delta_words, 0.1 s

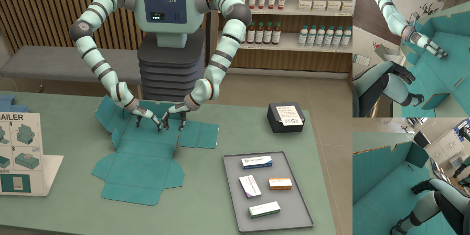R -156 955 1013, 2 100 -5, 96 -3 -27, 81, tips 13 -11 103, 18 90 104, 3 90 105. L -43 853 901, -16 95 -25, 98 13 -14, 35, tips 12 -15 105, 18 -62 106, 4 -63 105. Base. Camera 967, -3 67 75, 100 4 0

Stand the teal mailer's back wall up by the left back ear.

R left 1 down 10 tipleft 1 close 7t502508502i500500501m498499501 L right 6 down 25 near 30 tipnear 3 cw 3 tipright 6 close 8t501493498i500506498m500504498 B500500500
